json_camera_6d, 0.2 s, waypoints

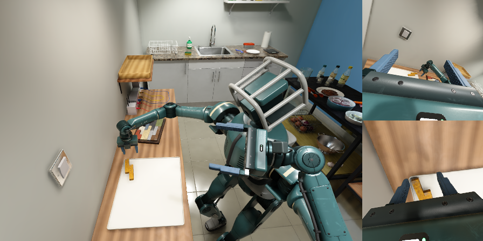R -309 190 1099, -1 74 68, 99 -9 12, 65. L 97 67 484, -96 -12 27, 24 -84 48, 110. Base. Camera 880, 1 -80 -60
{"right": {"position": [-0.309, 0.190, 1.099], "rotation": [-0.151, -0.669, 0.728, 0.988, -0.091, 0.121], "gripper": 0.065}, "left": {"position": [0.097, 0.067, 0.484], "rotation": [-0.168, -0.526, -0.834, 0.241, -0.842, 0.482], "gripper": 0.110}, "base": [0.000, 0.000, 0.000]}

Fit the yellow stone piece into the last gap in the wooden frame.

{"right": {"position": [-0.304, 0.238, 1.035], "rotation": [-0.235, -0.587, 0.774, 0.972, -0.137, 0.192], "gripper": 0.065}, "left": {"position": [0.097, 0.068, 0.484], "rotation": [-0.168, -0.526, -0.834, 0.241, -0.842, 0.482], "gripper": 0.110}, "base": [0.000, 0.000, 0.000]}
